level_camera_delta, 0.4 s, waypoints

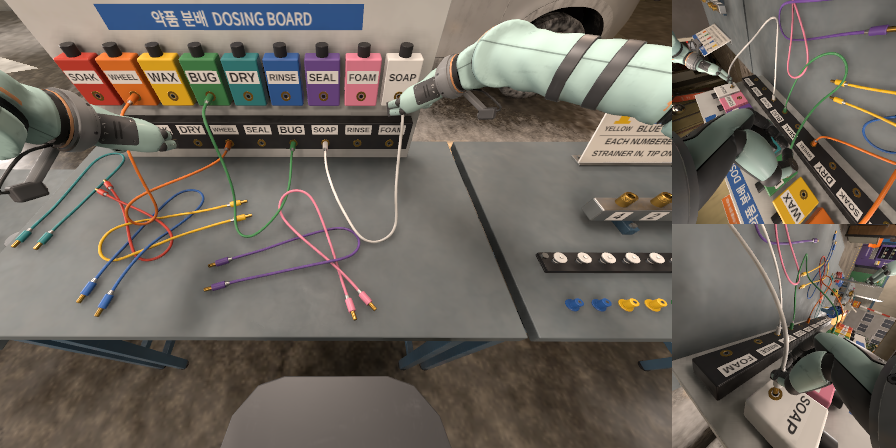R 148 288 521, -1 59 81, -94 27 -21, 4, tips 17 38 102, 14 55 94, 2 53 107. L -301 253 345, -41 60 69, -91 -27 -31, 0, tips 15 -31 91, 15 -47 92, 5 -36 63. Base. Head 0 45. Camera 1329, 0 81 59, 100 0 0

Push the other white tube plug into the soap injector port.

R499500507500500500496t501528480i501490497m502488495 L499500500500500500500t500500500i500500500m500500500 B499500500 E499500
